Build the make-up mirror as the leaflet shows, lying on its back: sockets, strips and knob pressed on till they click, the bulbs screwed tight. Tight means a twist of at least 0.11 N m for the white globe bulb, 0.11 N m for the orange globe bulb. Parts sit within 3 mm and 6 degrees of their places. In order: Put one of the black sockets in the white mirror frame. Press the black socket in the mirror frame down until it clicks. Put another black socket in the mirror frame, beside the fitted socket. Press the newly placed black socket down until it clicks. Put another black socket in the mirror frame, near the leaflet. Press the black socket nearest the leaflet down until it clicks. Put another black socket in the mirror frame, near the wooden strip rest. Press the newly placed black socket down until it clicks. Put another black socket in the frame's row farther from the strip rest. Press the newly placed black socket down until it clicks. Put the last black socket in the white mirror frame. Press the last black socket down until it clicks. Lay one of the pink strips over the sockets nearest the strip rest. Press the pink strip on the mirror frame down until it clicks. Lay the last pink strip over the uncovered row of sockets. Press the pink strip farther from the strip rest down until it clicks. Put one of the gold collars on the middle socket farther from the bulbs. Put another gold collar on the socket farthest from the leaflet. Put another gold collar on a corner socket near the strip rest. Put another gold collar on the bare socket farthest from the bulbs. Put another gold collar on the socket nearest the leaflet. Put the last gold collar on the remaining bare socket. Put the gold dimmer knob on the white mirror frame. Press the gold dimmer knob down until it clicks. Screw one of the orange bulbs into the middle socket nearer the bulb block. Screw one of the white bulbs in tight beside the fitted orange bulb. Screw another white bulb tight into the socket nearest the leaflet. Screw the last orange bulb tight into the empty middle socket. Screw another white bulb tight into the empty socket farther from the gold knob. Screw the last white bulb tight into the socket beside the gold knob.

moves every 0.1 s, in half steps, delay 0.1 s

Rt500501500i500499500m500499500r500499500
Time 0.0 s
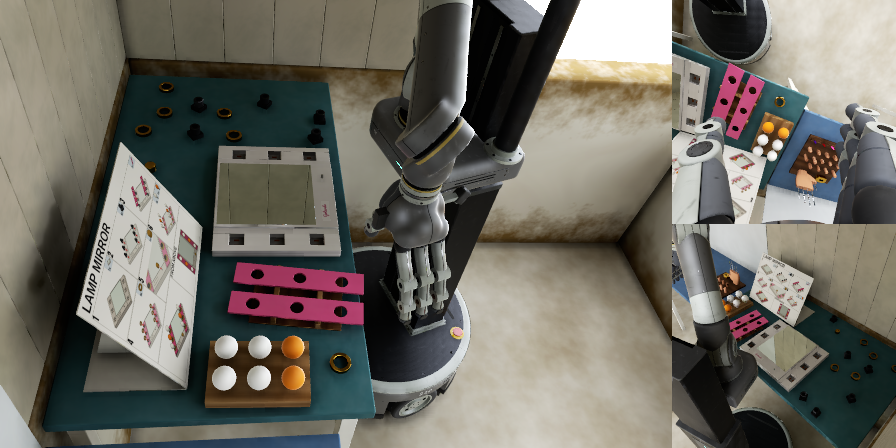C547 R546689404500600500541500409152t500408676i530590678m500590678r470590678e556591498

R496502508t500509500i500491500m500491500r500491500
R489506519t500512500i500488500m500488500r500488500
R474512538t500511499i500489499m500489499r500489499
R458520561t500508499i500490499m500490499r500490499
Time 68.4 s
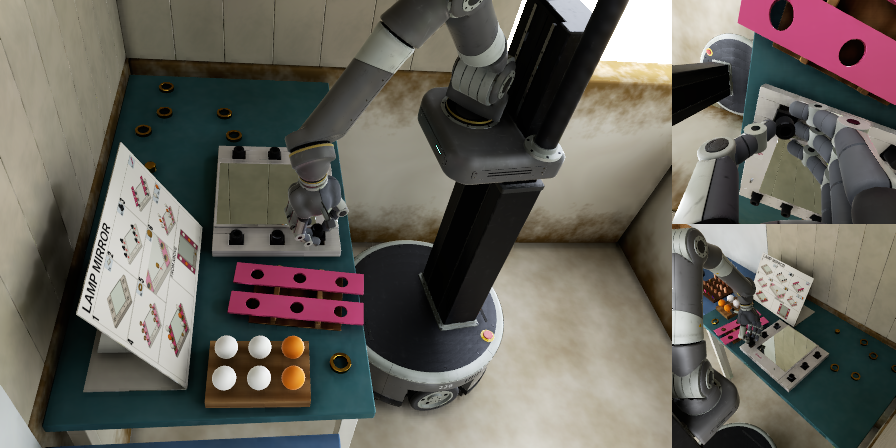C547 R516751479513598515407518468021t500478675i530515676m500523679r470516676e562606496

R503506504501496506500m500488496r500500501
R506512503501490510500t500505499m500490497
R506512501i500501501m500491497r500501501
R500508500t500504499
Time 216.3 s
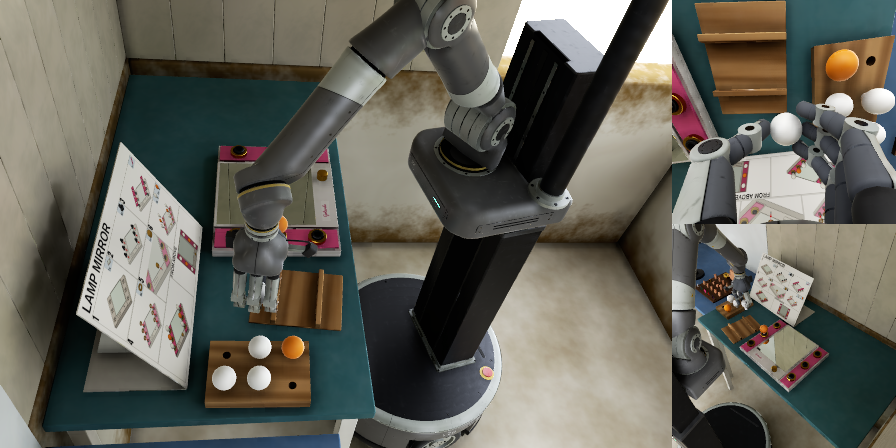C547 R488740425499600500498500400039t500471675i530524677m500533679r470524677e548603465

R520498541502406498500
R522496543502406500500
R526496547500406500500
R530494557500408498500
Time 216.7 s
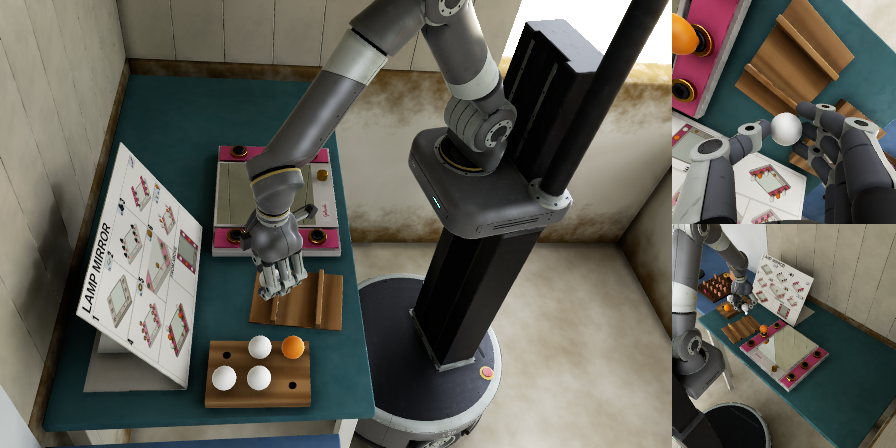C547 R492739434499600500565500424039t500471675i530524677m500533679r470524677e548599475

R537494571500412498500
R543494581500420500500e534474551
R545494586500442500500
R547492588502464500500
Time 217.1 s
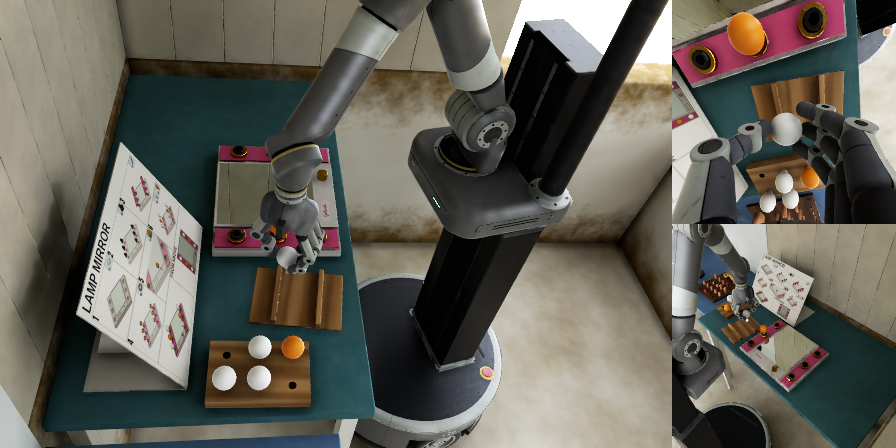C547 R500738450500600500598500482039t500471675i530524677m500533679r470524677e553594487

R545494590502484498500
R545496590500496498500
R543500585
R539506573
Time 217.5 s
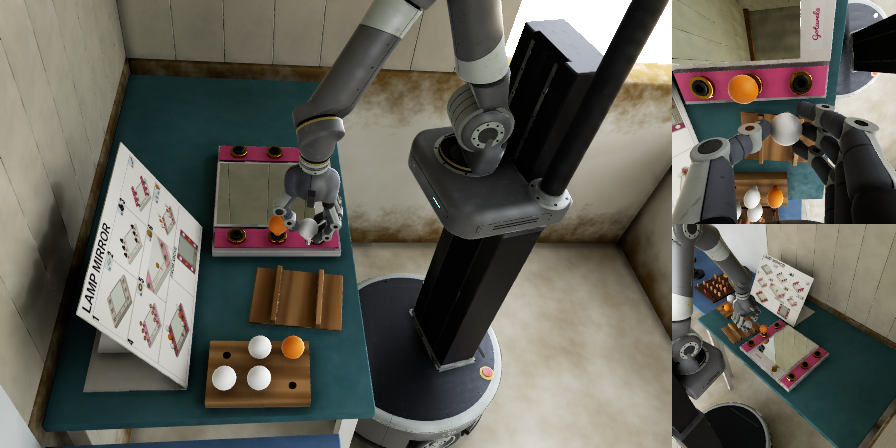C547 R510737470500600499600500499039t500471675i530524677m500533679r470524677e564588496

R524518543i500499500m500486497r500499500
R509524516
R500516502
R498506500
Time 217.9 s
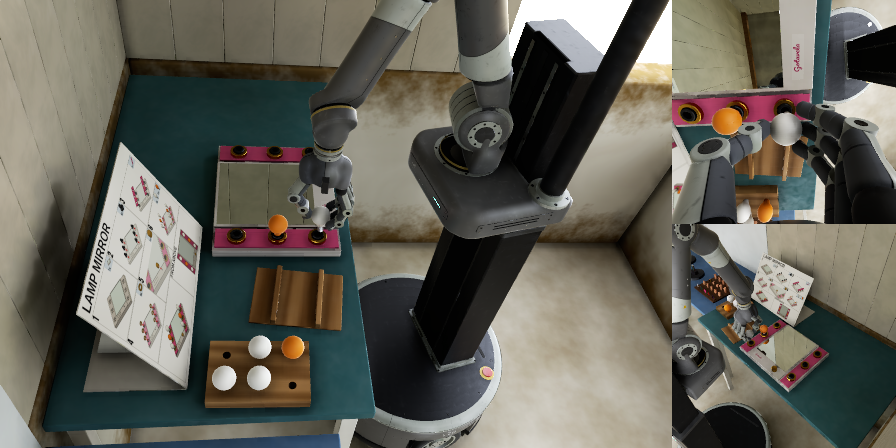C547 R516740480500600499600500499039t500471675i530523676m500532679r470523677e566588499

hold
hold
Rt500508498
hold
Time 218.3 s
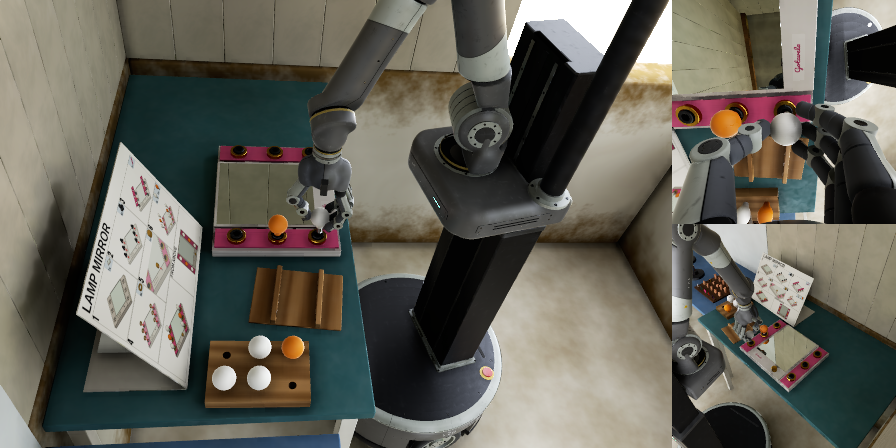C547 R516741480500600500600500499039t500471675i530523676m500532679r470523677e565588499

hold
R500504500500500506500t500507499i500501501m500487497
R502508498500500512500r500501501
R502508498i500501500m500488497r500501500
R502508500t500507499m500490498
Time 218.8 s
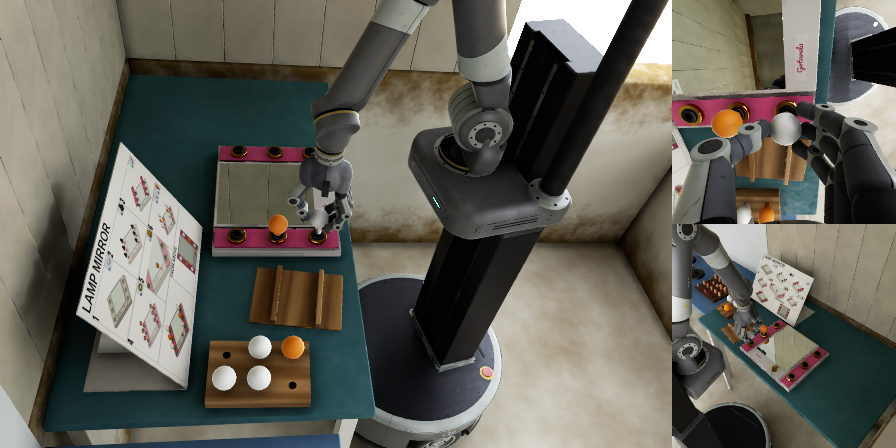C547 R516742480496600500600504499039t500470676i530524677m500532679r470523677e565588498

R500512502t500505499i500501500m500491498r500502500
R500512500t500503499i500502501m500492498
R500512500i500503501m500493498r500503501
R500510500500508500500t500503499
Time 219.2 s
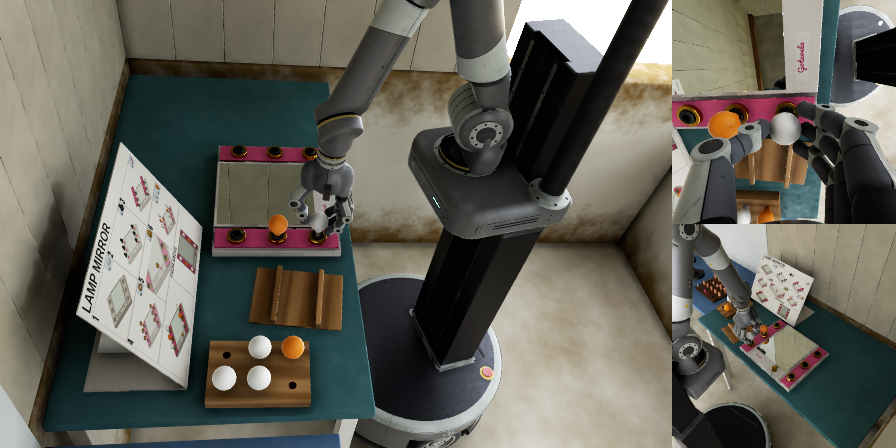C547 R516744480495600500600505499039t500469676i530525677m500532679r470525677e563588498

R500506502500550496500t500504499i500501500m500492498r500501500
R500504502498594490500t500507499i500499500m500490498r500499500
R500504502498612492500t500511497i500497499m500488497r500496499
R502504502498616496500i500496499
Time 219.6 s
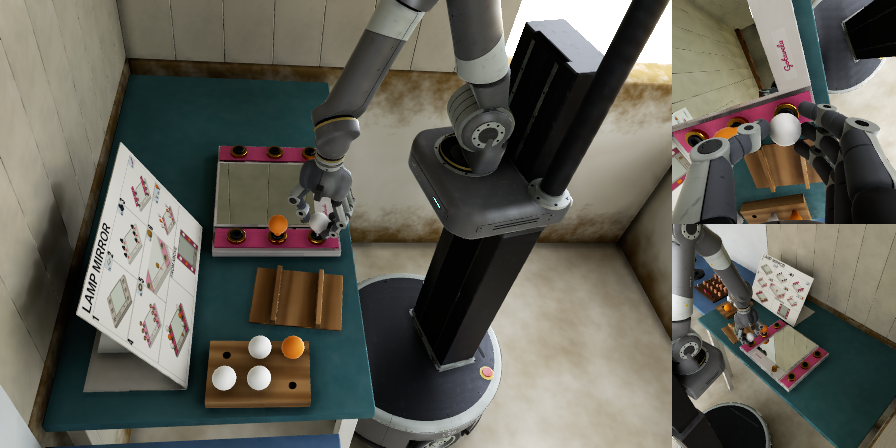C547 R516745480498600500593502462040t500469676i530527678m500532678r470526677e561589496

R504502502498616498500m500487497
R504502502500616500500t500509498i500499500m500489498r500499500
R504502500500616500500t500507498m500489498r500501500
R504502500500616500500t500506499i500501500m500490498e505502472
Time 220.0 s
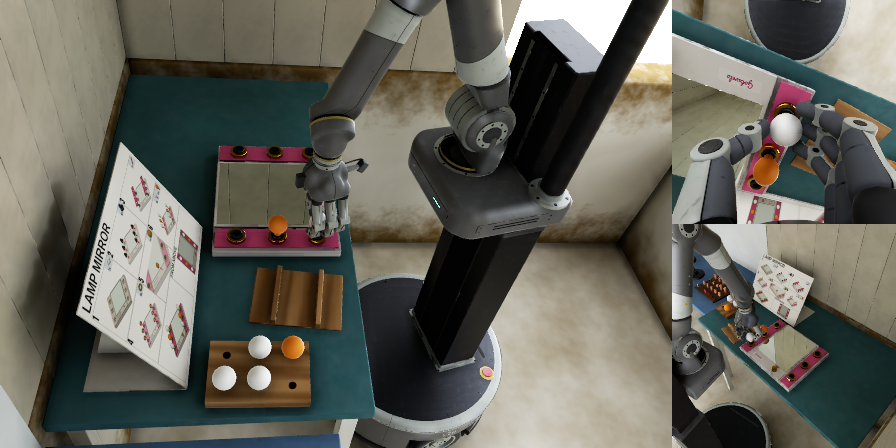C547 R516746481500600500529500404039t500470676i530523677m500532679r470523677e562589492

R504502500500616498500t500505499i500502500
R504502498500614500500t500504499m500490498r500502500
R502502498500614500500
R502502498500614500500t500505499m500488497
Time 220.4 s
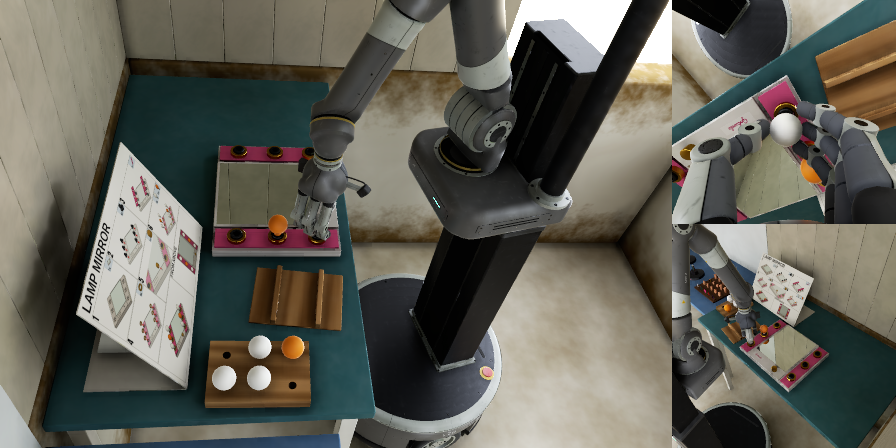C547 R517746481500600500443500418039t500470676i530525677m500533679r470524677e563589487

R502502498500614500500t500507498i500499500m500487497r500499500
R502502498500616500500t500509498i500498500m500486497r500498500e507504468
R502502498500616500500r500497500
R500502498500614500500r500498500
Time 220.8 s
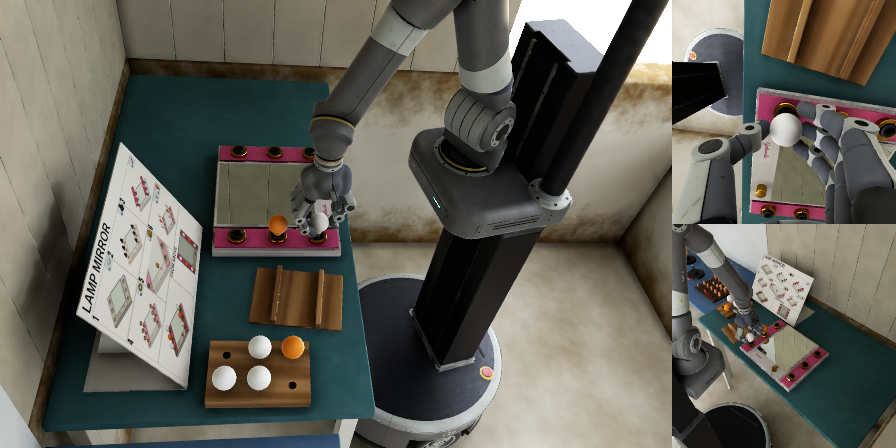C547 R517746480500600500400500492039t500470676i530525677m500533679r470525677e565590481

R500502498500614500500t500507498m500488497r500499500
R500502498500614500500t500505499i500501500m500489498r500501500
R498502498500616500500t500503499i500502500m500490498r500503500e510512456
R498502498500614502500i500503501m500491498r500503501
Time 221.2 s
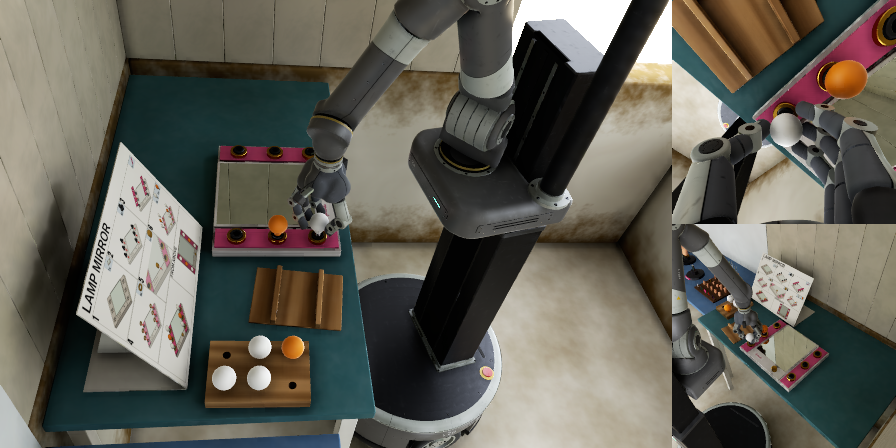C547 R517746480500600500431500573039t500470676i530523677m500533679r470523677e566592473

R498502498500614500500t500503500
R498502500500614500500t500505499i500501500m500488497
R498502500500614500500t500507498i500498499m500487497r500498499
R498502500500614500500i500498499m500488497
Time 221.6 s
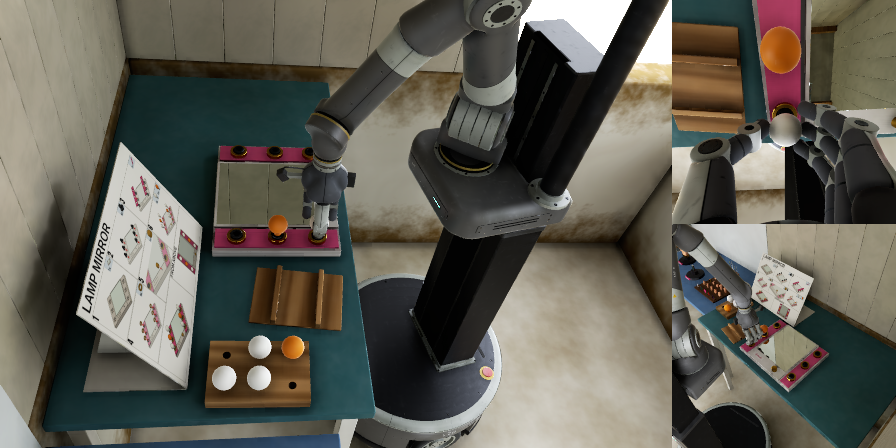C547 R516746480500600500513500599040t500469676i530526678m500532679r470526678e569595463

R498502500500614500500i500499500
R498502500502614500500t500508498r500499500
R500502502500614500500i500499500
R500502502500614500500
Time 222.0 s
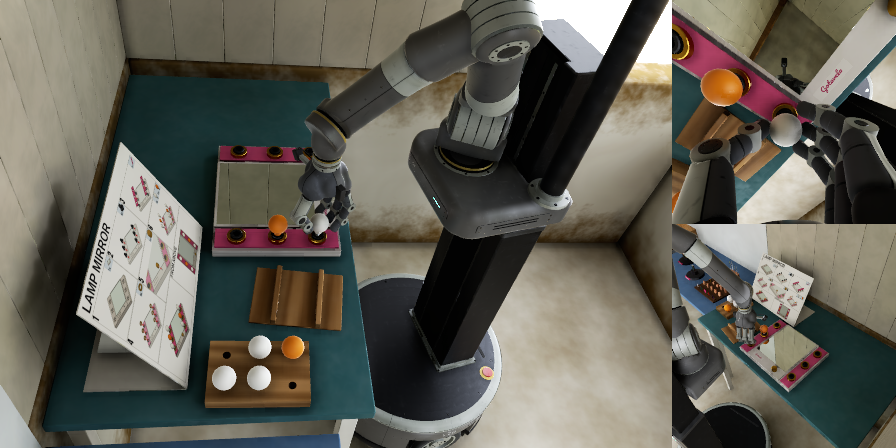C547 R516746480500600500585500552039t500470676i530525677m500532678r470524677e572602449

R500502502500614500500
R500502502500614500500t500507498m500489498
R500502502500614500500i500501500m500490498r500501500
R500502502500606500500t500506499
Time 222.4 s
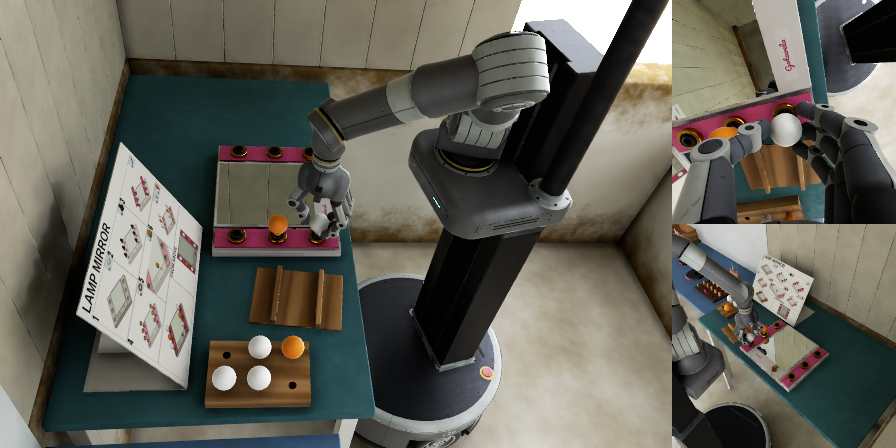C547 R516746480500600500594500466039t500470676i530524677m500532679r470524677e576614434

R500502502500564500500
R500500502500522500500m500488497
hold
Rm500490498
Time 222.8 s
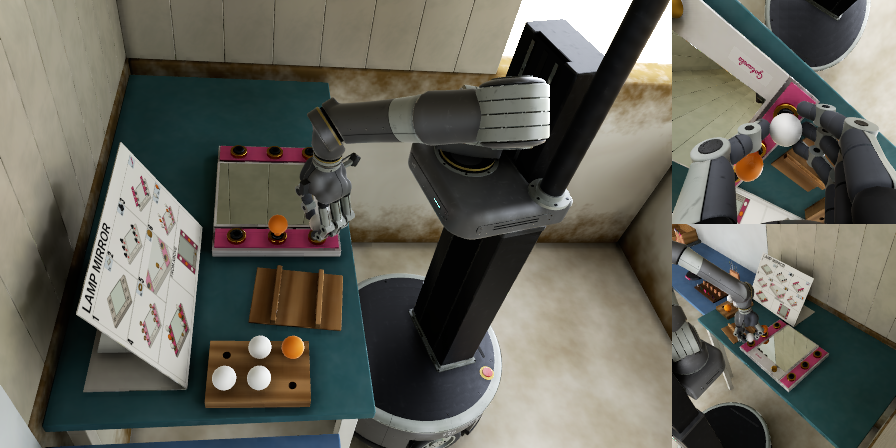C547 R516746480500600500565500424039t500470676i530525677m500532679r470525677e578622425

Rt500504499m500492498
R500496500500496500500t500501500m500497500
R500492500500484500500t500499500i500501500m500501500r500501500
R500494500500446500500t500498500i500502500m500502500r500502500
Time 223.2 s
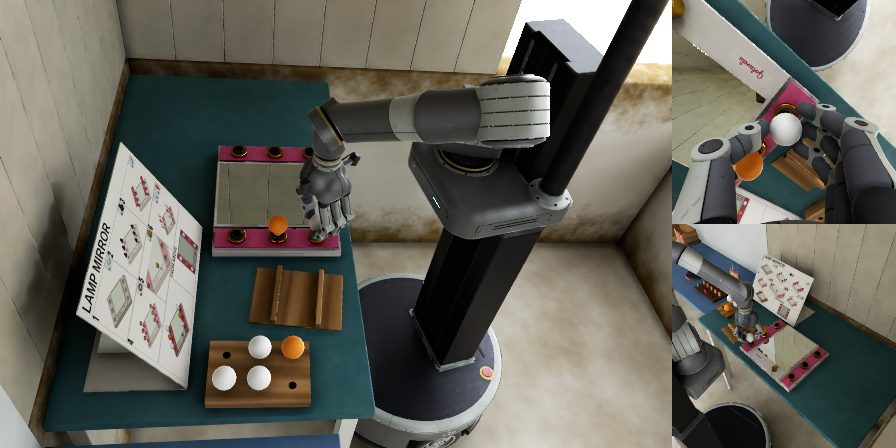C547 R516746480500600500567500426041t500469676i530525677m500533679r470525677e578622426

R500498500500408498500t500497499i500504500m500503499r500504500
R498500498500392498500t500496500i500505500m500504500r500505500e484438563
R498500496500390500500t500495500i500507501m500503500r500507501
R502498498500390500500m500499500
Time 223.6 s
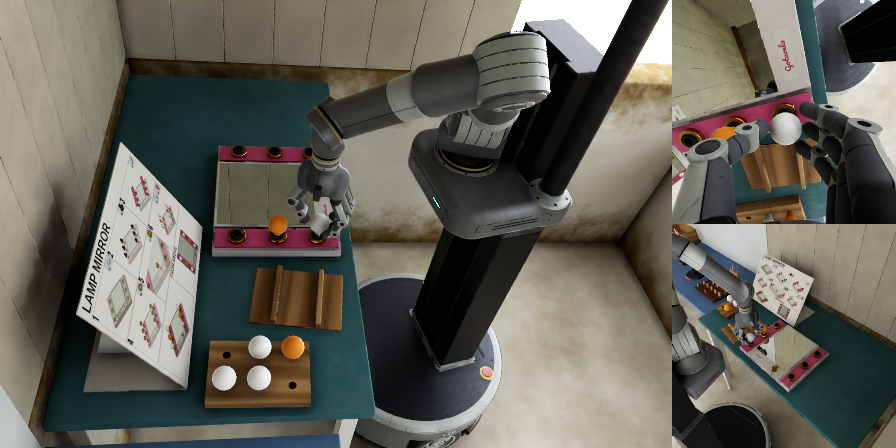C547 R516746480500600500599500487048t500466676i530529677m500537679r470529677e576612435

R502498498500388500500t500498500i500504501r500504501
R500500498500388500500
R500500498500390500500m500498499r500502500
R502500498500390500500i500501500
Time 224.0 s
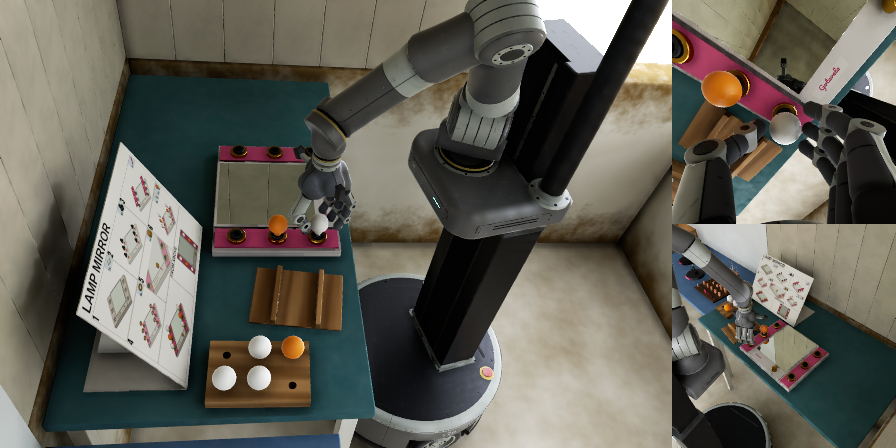C547 R516746480500600500574500567049t500463676i530534678m500536679r470533678e573601450

R504498498500390500500r500501500
R502498500500390500500
R502500500500390500500
R502500500500390500500
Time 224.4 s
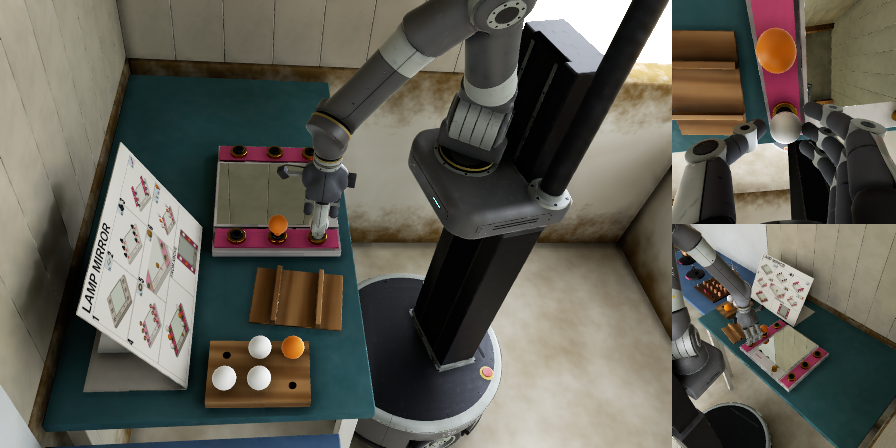C547 R517745479500600500497500600048t500463676i530534678m500535678r470535678e570594464

R502500502500390498500
R502500502500390498500
R502500502498390500500
R502500502498390500500
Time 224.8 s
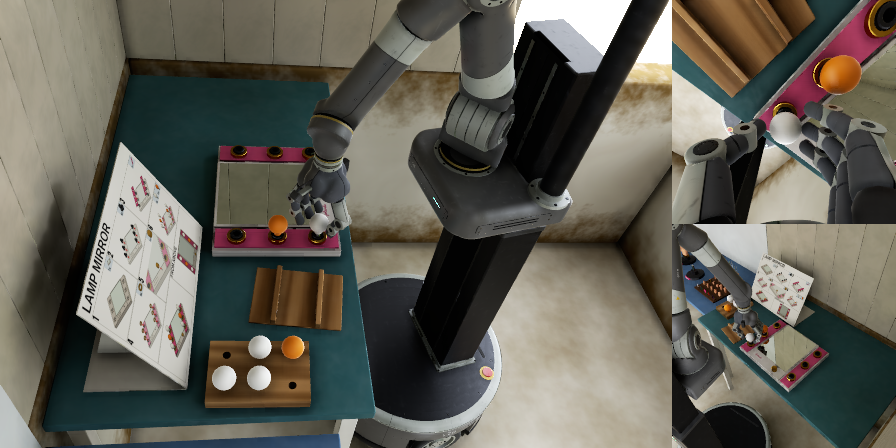C547 R517745479500600500422500562048t500463676i530534678m500535678r470535678e567591474

R502500504500390500500
R500500502500390500500
R500500502500390500500
R500500502500390500500
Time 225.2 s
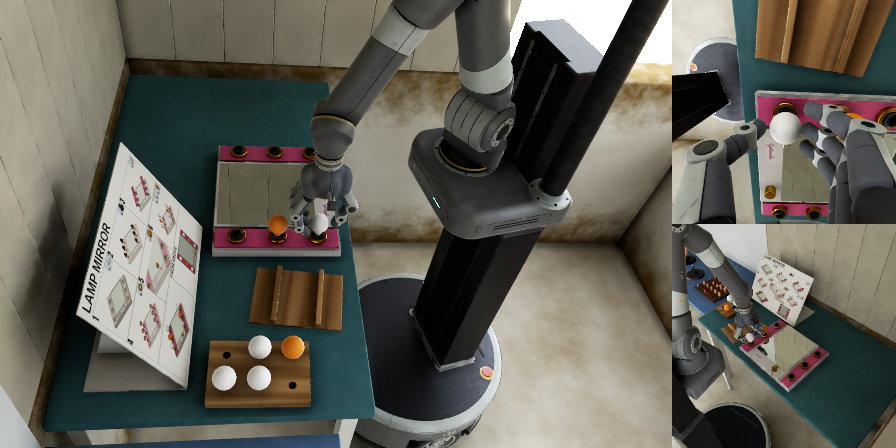C547 R517745480500600500402500481048t500463676i530534678m500535678r470535678e565590482

R500500502500390500500
R498500502500388500500
R498500502502388500500
R498500502502390500500e492500512
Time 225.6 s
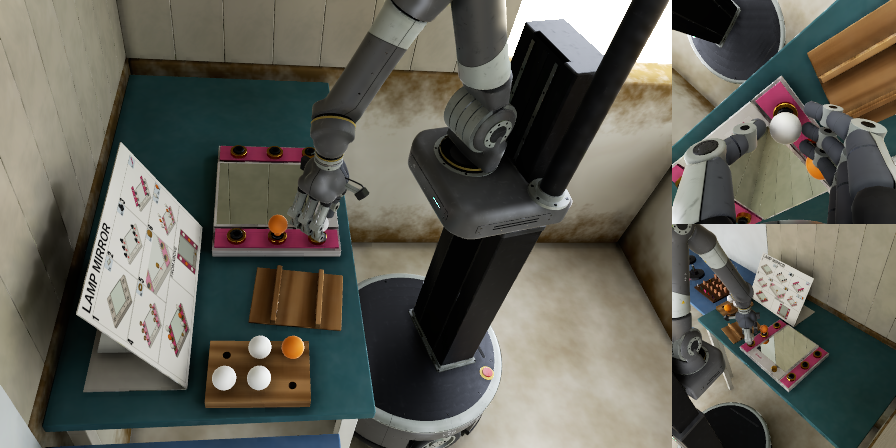C547 R517745480500600500451500413048t500463676i530534678m500535678r470535678e564589487

R498500500500390498500
R498500500500390498500
R498500502500390500500
R498500500500390500500
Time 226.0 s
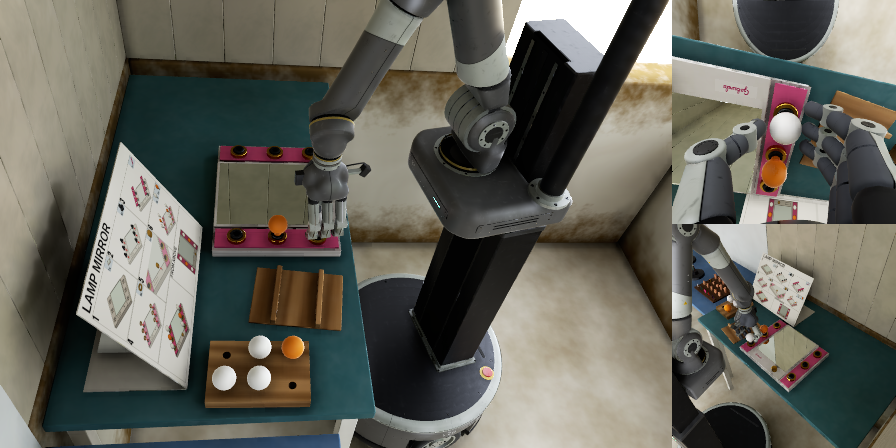C547 R516745481500600500534500406048t500463676i530534678m500535678r470535678e562589491

R498500498500390500500t500505500i500495500m500501500r500496500
R498500498500388500500r500495500
R498500498500396500500t500505500i500495500
R500498498500434500500t500503499i500499500m500498500r500499500
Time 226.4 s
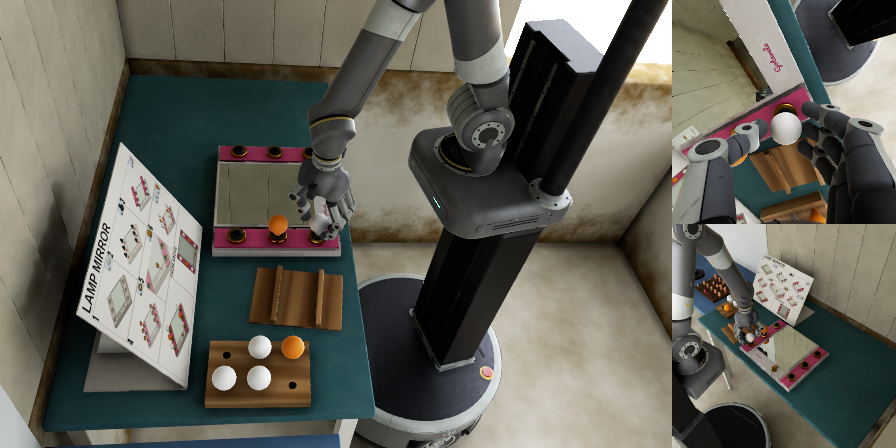C547 R516745480500600501594500465045t500467676i530530678m500535678r470531678e560589496

R500498498498482500500t500510497i500495499m500493499r500496499
R500500500498542500500t500501500i500499500m500495500r500498500e504500488
R502502502500590500500t500501500i500499500m500499500r500499500
R502500502500610500500t500508498i500496499m500495499r500497499
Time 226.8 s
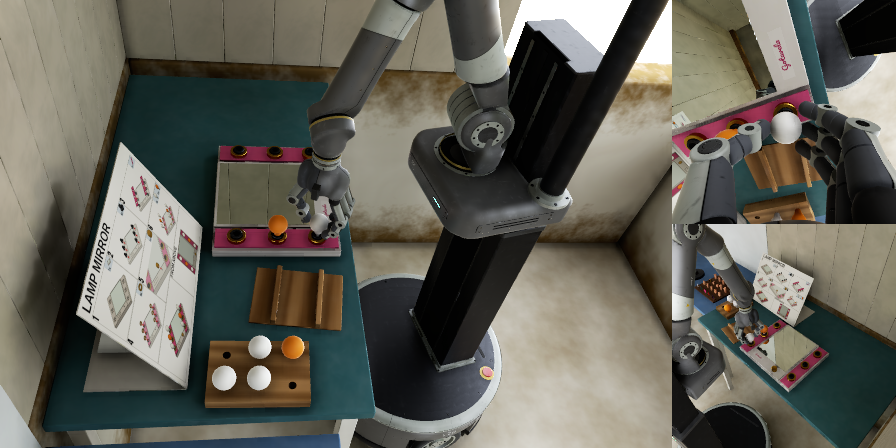C547 R516745480500600500592500460040t500470675i530528678m500534678r470528678e560589496

R502502502500614500500t500516495i500492498m500492498r500493498
R502502502500612500500i500493498
R504500500500614498500t500512496m500491498
R504502498500612498500t500507499i500500501m500492499r500500501
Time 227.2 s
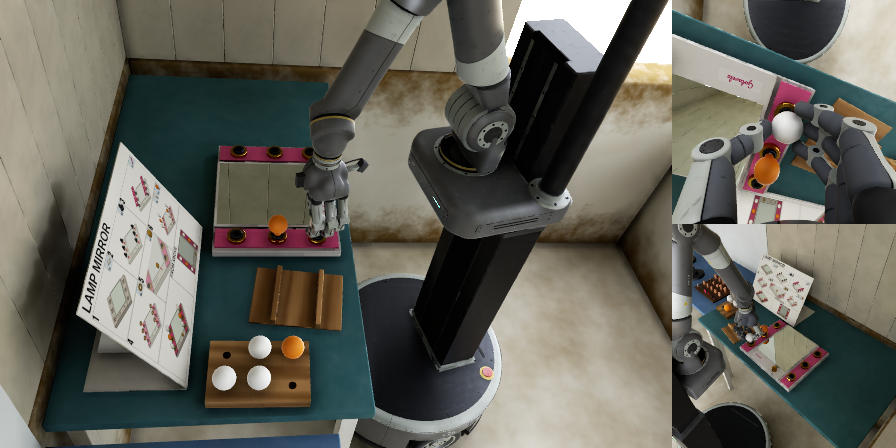C547 R516745481500600500528500404038t500474675i530521676m500535678r470523676e562589492

R504502498500612500500t500504499i500502501m500494499r500502501
R502500498500612500500t500502500i500503501r500503501
R502502498500612500500t500501500i500503501m500495499r500503501
R502502496500612500500t500501500i500503501m500496499r500503501
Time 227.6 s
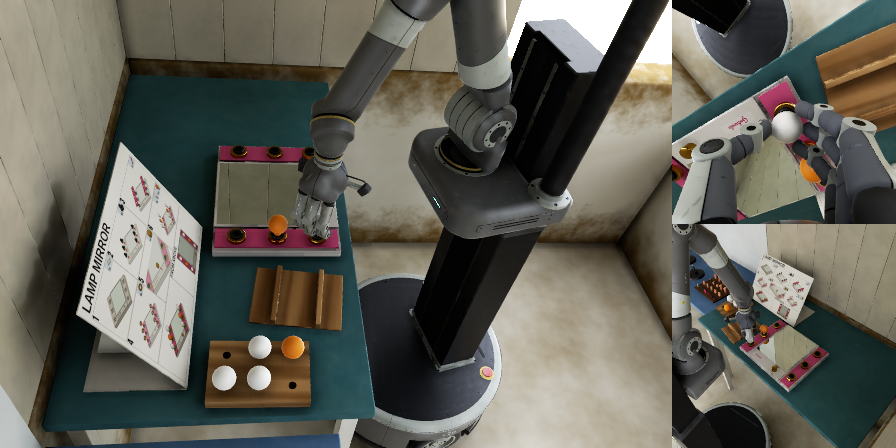C547 R517745481500600500445500417039t500472675i530523677m500535678r470524677e563589488

R500502498500612500500t500500501r500503501e507504468
R500502498500612500500i500502500
R500502498500612500500m500497500
R500502498500612500500t500501500
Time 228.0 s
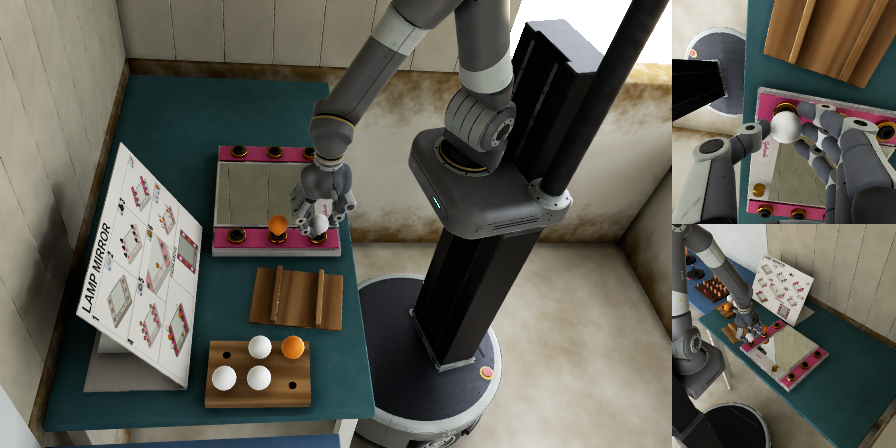C547 R517745480500600500401500489041t500470676i530525678m500534678r470527678e565590482

R498502498500612500500i500501500m500498500r500501500
R498502498500612500500
R498502498500612500500
R498502500502612500500
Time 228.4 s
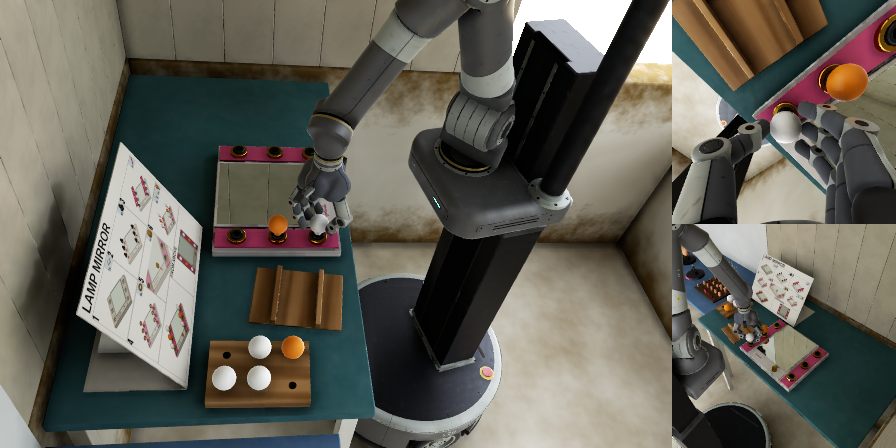C547 R517746480500600499428501569041t500470676i530526678m500534678r470528678e566591475

R498502500502612500500e512514450
R496502500500612502500
R496502500500614502500
R498502502500612500500
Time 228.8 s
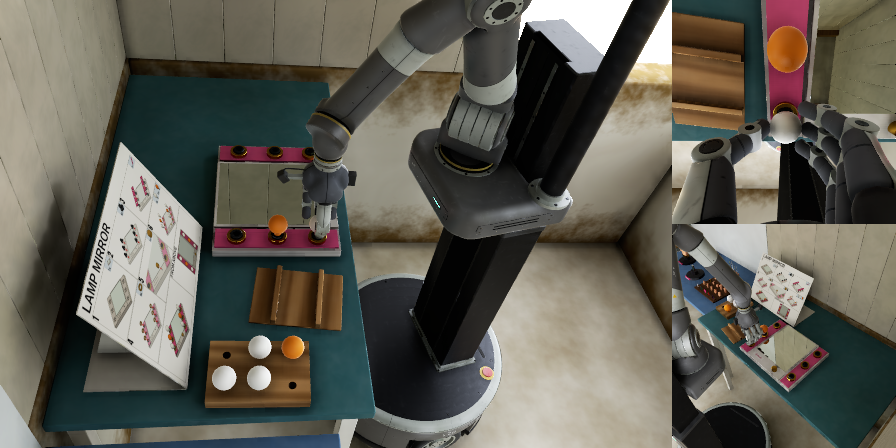C547 R517746479500600499507501600041t500470676i530526678m500534678r470528678e569594466

R498502502502610500500
R498502502502612500500
R498502502500612500500
R498502504500612500500
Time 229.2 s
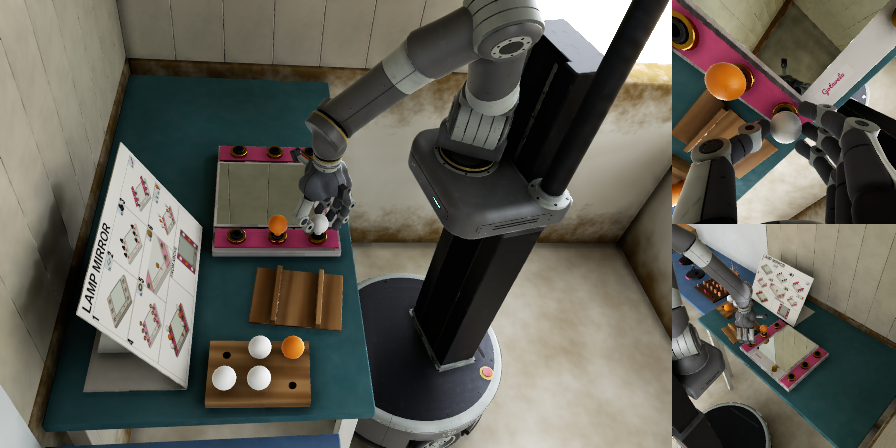C547 R516746479500600500581500559041t500470676i530526678m500534678r470528678e572599452

R500502504500612500500
R502502502500612500500
R502502502500612500500t500501499m500499500
R502502502500612498500t500501500
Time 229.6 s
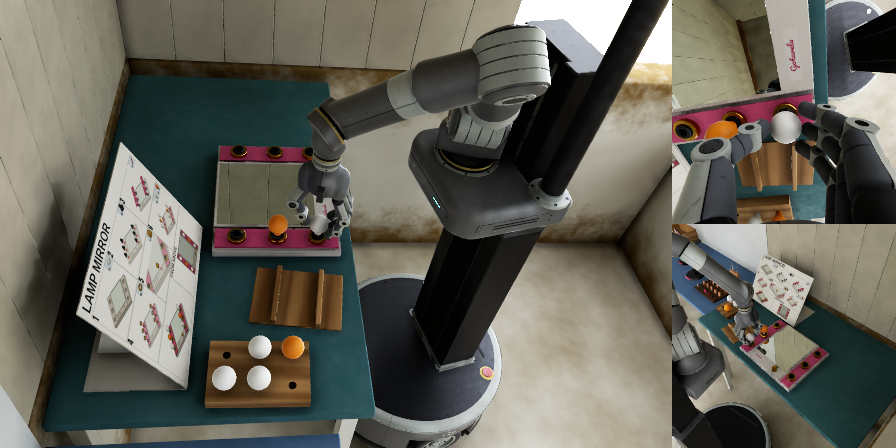C547 R516746480499600500597501476041t500470676i530527678m500534678r470528678e575610437

R502502502500604498500t500499500i500501500m500501500r500501500
R500502502500562500500t500498500i500502500m500503500r500503500
R500502502500520500500t500497500i500504500m500504500r500504500
R502500502t500496500i500505500m500505500r500505500
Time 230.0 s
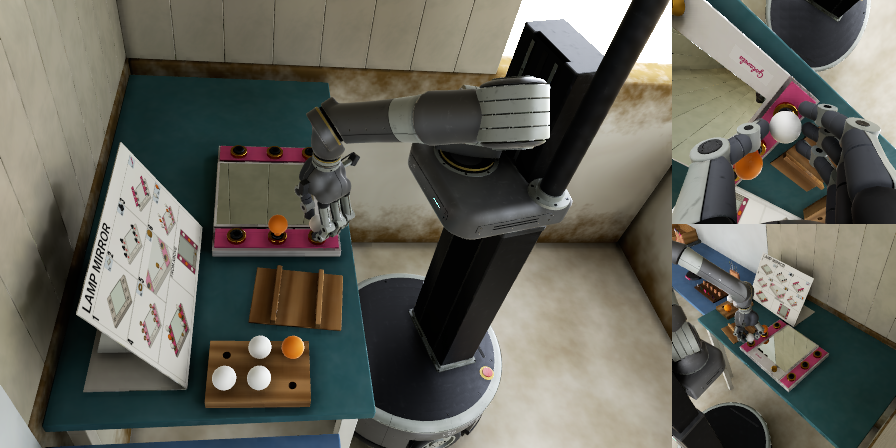C547 R516746480500600500566500425045t500468676i530528678m500536678r470529678e578622425

Rt500495500i500506500m500502500r500504500
Rm500499500
R500500500500492500500t500498499m500496500
R498500500500452500500
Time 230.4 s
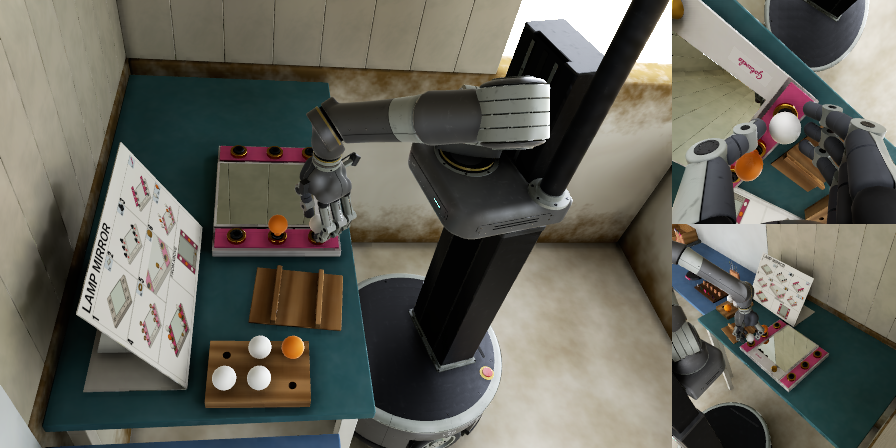C547 R516746480500600500566500425051t500463677i530534678m500538678r470534678e578622425

R498500498500408500500
R498500500500390500500e484436563
R500500500500388500500
R500498498500390500500
